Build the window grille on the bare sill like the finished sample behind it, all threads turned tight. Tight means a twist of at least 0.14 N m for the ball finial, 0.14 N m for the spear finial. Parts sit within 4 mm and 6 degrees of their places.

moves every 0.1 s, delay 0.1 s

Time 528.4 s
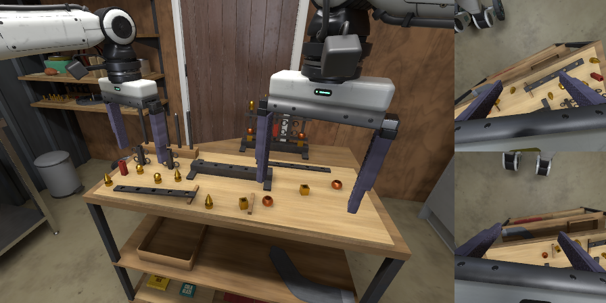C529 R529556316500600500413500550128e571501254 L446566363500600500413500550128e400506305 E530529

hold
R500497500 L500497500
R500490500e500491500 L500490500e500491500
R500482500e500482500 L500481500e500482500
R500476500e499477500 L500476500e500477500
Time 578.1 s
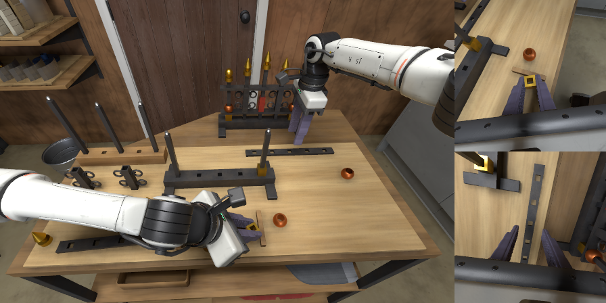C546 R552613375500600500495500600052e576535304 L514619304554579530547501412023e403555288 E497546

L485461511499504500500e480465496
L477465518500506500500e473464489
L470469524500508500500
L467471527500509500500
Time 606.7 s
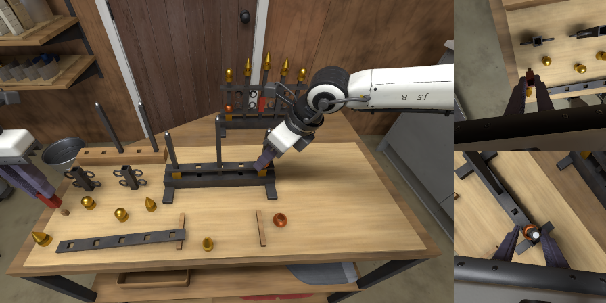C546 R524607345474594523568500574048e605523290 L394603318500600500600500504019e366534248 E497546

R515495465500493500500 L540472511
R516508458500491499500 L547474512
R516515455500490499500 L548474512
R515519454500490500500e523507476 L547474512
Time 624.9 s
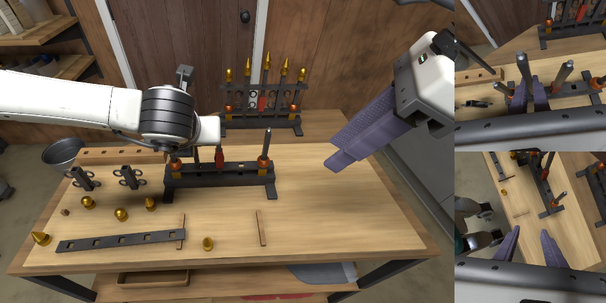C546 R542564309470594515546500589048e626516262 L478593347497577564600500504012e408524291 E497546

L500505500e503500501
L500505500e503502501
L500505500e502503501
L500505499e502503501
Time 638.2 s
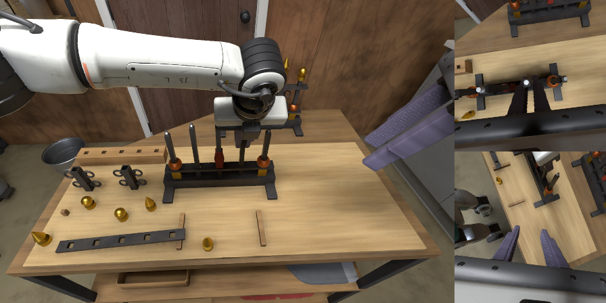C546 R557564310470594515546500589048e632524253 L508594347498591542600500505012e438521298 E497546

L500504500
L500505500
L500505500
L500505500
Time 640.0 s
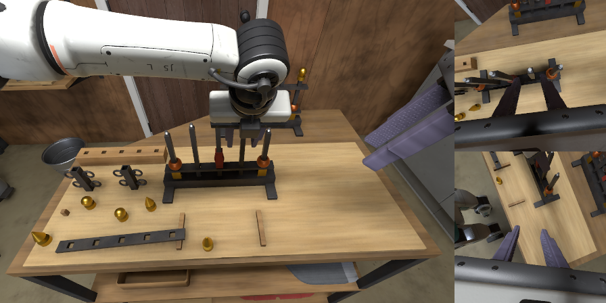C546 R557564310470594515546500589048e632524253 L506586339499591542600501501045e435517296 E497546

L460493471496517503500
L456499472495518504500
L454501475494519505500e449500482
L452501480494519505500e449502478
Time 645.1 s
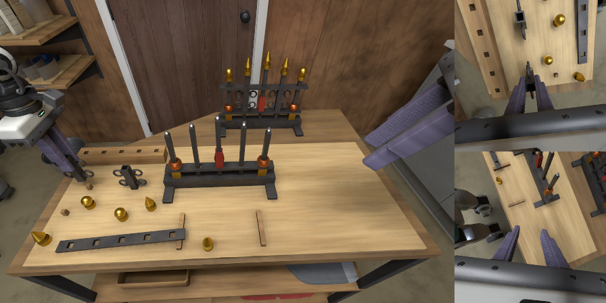C546 R557564310470594515546500589048e632523253 L399605338500600500503500400019e376532266 E497546

hold
L500484500
L501468500
L503458500
L507458500
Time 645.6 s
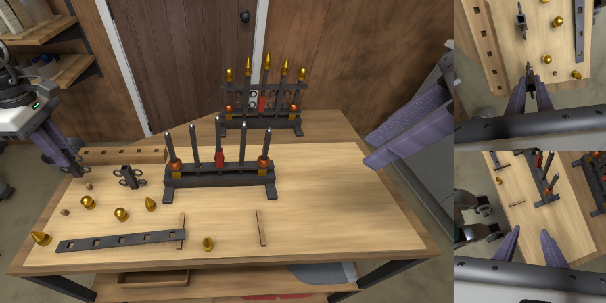C546 R557564310470594515546500589048e632523253 L399596338500600500503500400019e376529266 E497546

L518460501
L530464502e513482513
L541470503e517482516
L547475504
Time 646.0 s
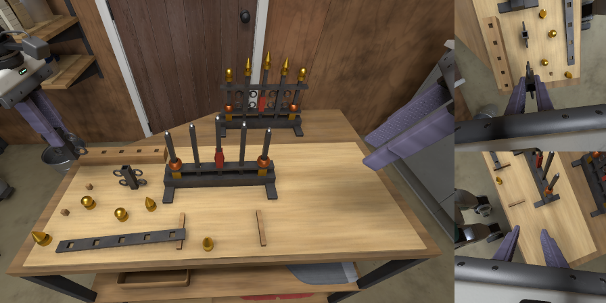C546 R557564310470594515546500589048e632524253 L408580338500600500503500400019e381521270 E497546

L549478504
L549478504
L549478503500499500500
L549477503
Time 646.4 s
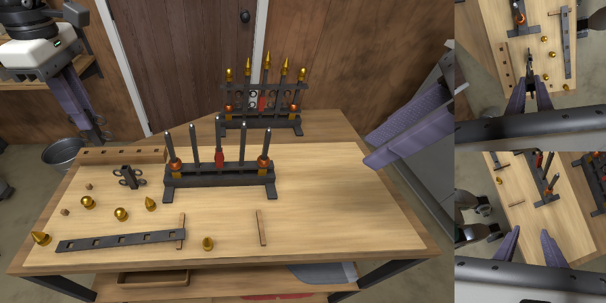C546 R557563310470594515546500589048e632523253 L427571340500600500503500400019e388517277 E497546

L549478504
L549478504
L549478504e536483513
L549478503
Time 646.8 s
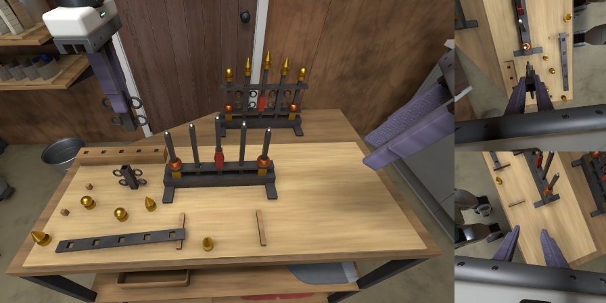C546 R557563310470594515546500589048e632523253 L448561341500600500504500400019e402512285 E497546

L549477503
L547480504
L541489504
L532501502
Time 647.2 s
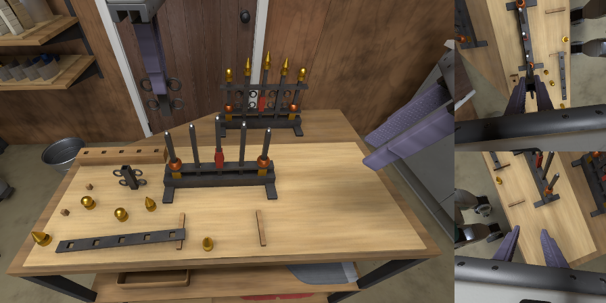C546 R557564310470594515546500589048e632523253 L472552343500600500504500400019e425505291 E497546

L518514501
L506521501
L500515500
hold
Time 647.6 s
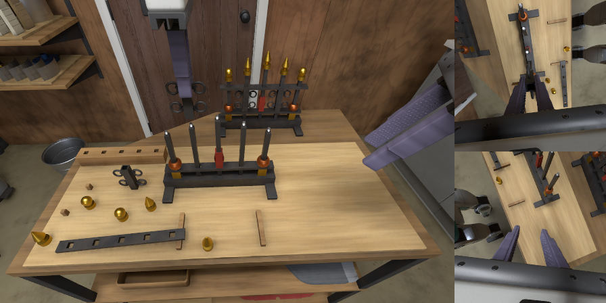C546 R557564310470594515546500589048e632523253 L479557344500600500504500400019e427507292 E497546

hold
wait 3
L499499500
hold
hold
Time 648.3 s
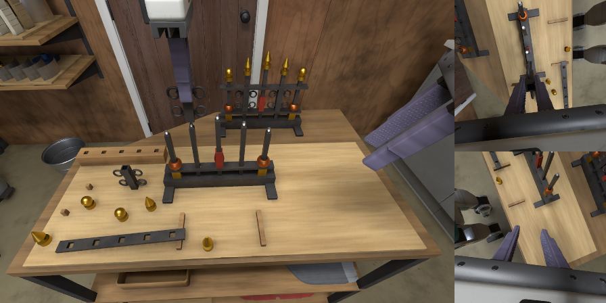C546 R557564310470594515546500589048e632524253 L478558344500600500504500400019e426508292 E497546

hold
L500503501500499499500
L499508501
L499511500
L500511499
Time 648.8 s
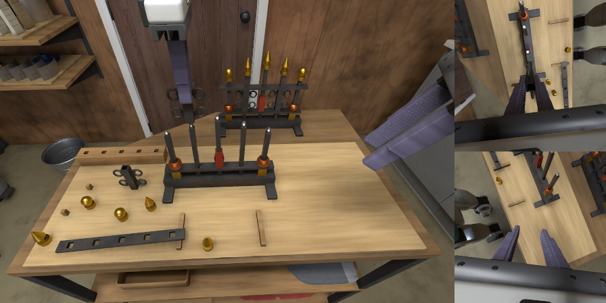C546 R557564310470594515546500589048e632524253 L478560344501600500505500400019e425509292 E497546

L501512499
L500514500
L500522500
L500530500
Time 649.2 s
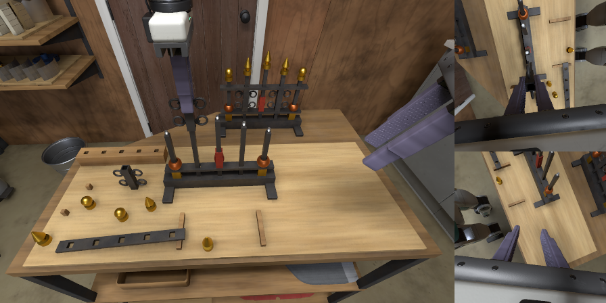C546 R557564310470594515546500589048e632523253 L478566344501600500505500400019e423513293 E497546

L500535500
L500536500
L500536500
L500535500
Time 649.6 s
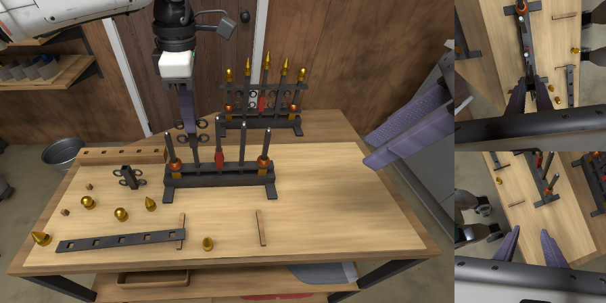C546 R557564310470594515546500589048e632523253 L478582344501600500505500400019e421520295 E497546

L500532500
L500528500e499510502
L500521500
L500512500
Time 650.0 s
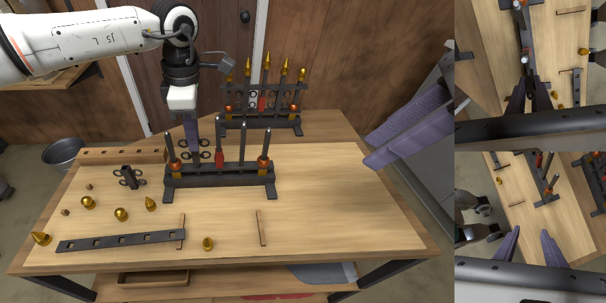C546 R557564310470594515546500589048e632524253 L478596344501600500505500400019e420525296 E497546

L499505500
L500501500
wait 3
L500500500500500500512
hold
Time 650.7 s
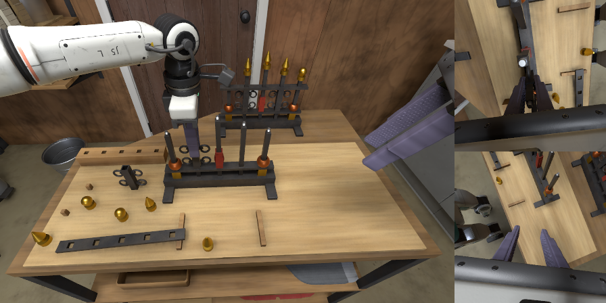C546 R557564310470594515546500589048e632524253 L478598344501600500505500400019e420526296 E497546

hold
hold
L500497500
L500485500
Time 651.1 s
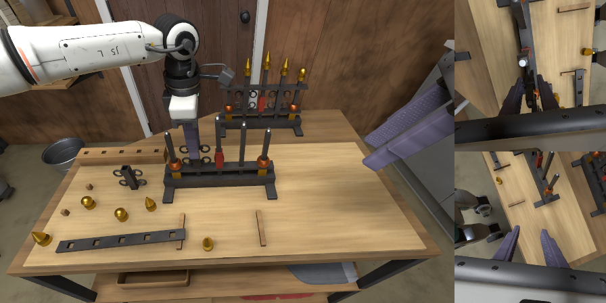C546 R557564310470594515546500589048e632524253 L478598344501600500505500400031e420526296 E497546

L499471500
L497463499
L493461499500500499514
L482462498500500498500
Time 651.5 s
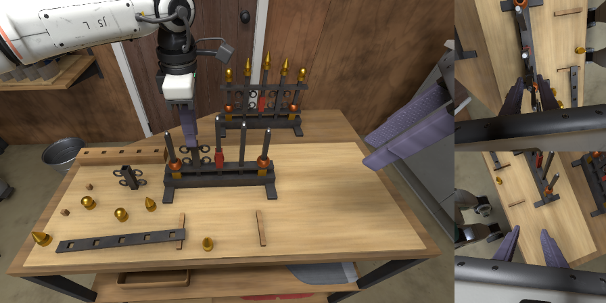C546 R557564310470594515546500589048e632524253 L477583344501600500505500400031e419519294 E497546

L470465498500500497500
L461473496499500495500
L456482496499500495500
L453492496500501495500
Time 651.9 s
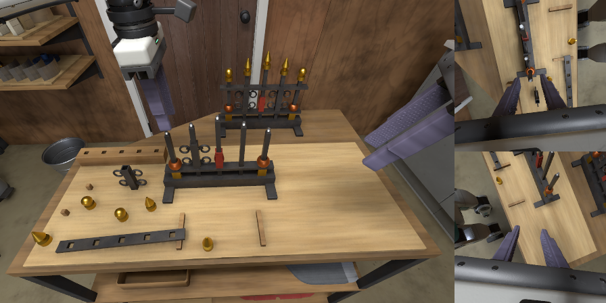C546 R557564310470594515546500589048e632524253 L464572342507600500505500400045e409516290 E497546

L452500496500501495500
L453511495500500495500e464510478
L457521496500500495500
L466532497500500495500
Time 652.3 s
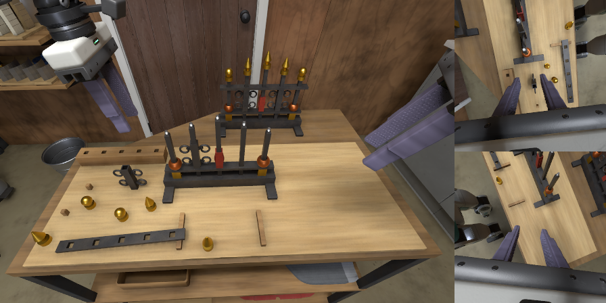C546 R557563310470594515546500589048e632523253 L441575340516599501504500400045e389521278 E497546

L473541497500500495500
L478545498500500495500
L482544498500500496500
L486537499500500497500
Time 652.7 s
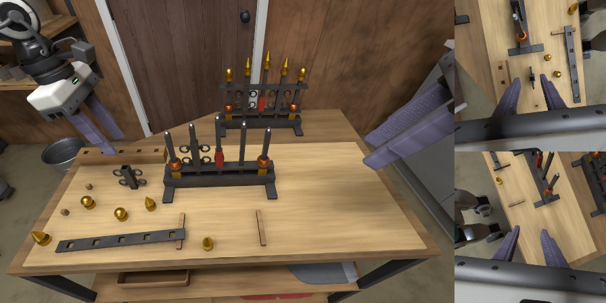C546 R557563310470594515546500589048e632523253 L431593339523597501504500400045e381531272 E497546

L489527499500500497500
L494514500
L498505500
hold
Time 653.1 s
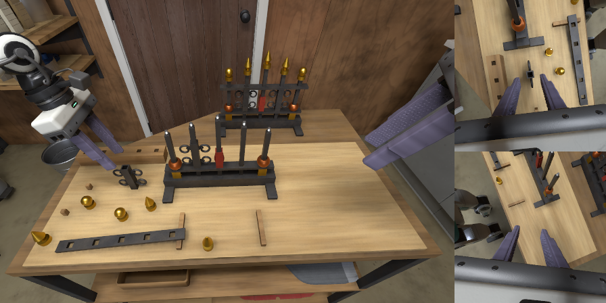C546 R557563310470594515546500589048e632523253 L428601339526597501504500400045e379534270 E497546

hold
hold
L500499500
hold
L501499500
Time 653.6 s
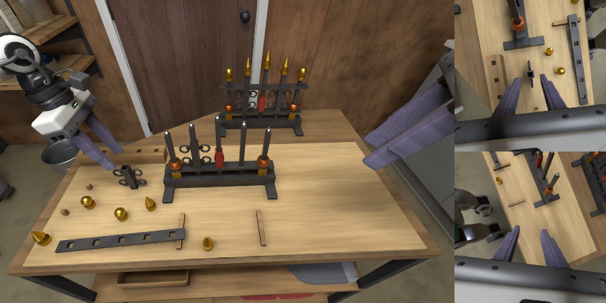C546 R557563310470594515546500589048e632523253 L428601339526597501504500400045e379534270 E497546

hold
hold
hold
L503513500
L506526500e501506501
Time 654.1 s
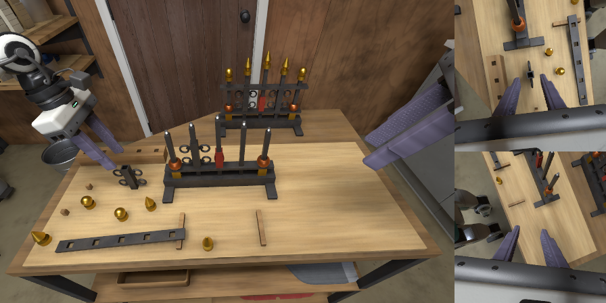C546 R557563310470594515546500589048e632523253 L428600339526597501504500400045e379534270 E497546

L507530499
L507526500
L506520500
L504514500
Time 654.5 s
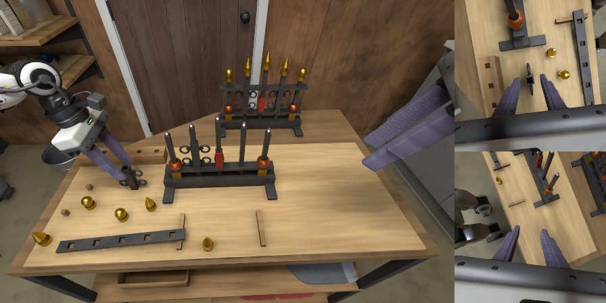C546 R557564310470594515546500589048e632524253 L431612339526597501504499400045e380538272 E497546

L502507500
hold
hold
L499499500500500500460
L499500500500500500460
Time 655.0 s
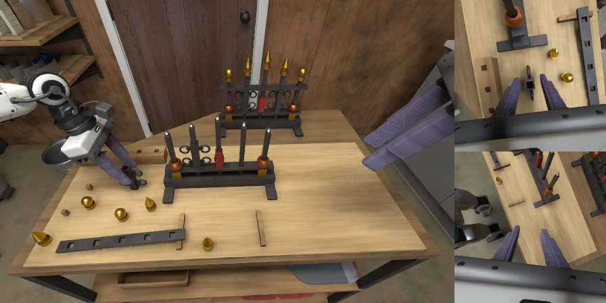C546 R557564310470594515546500589048e632524253 L432616339526597501504500400045e380540272 E497546

L500500500500500500460
hold
L500500500500500500460
hold
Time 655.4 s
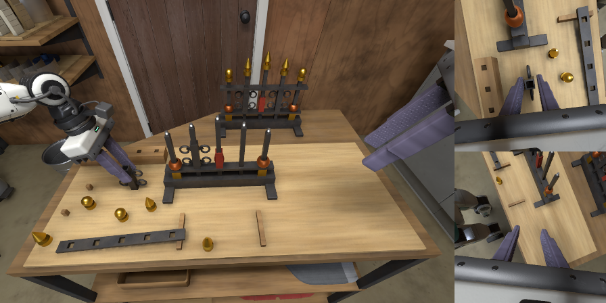C546 R557564310470594515546500589048e632524253 L432616339526597501504500400019e380540272 E497546

L500498500
L500487500
L500475501
L500472500
